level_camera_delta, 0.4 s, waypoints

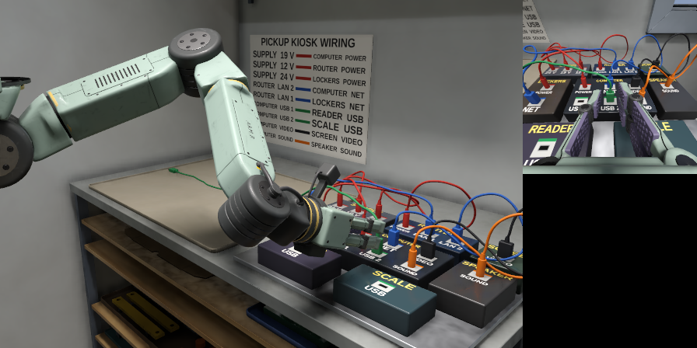R 161 304 714, 70 37 61, 66 0 -75, 27. Base. Camera 1207, 0 28 96, 100 1 0

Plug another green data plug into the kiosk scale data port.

R473399524470524542500 B500500500
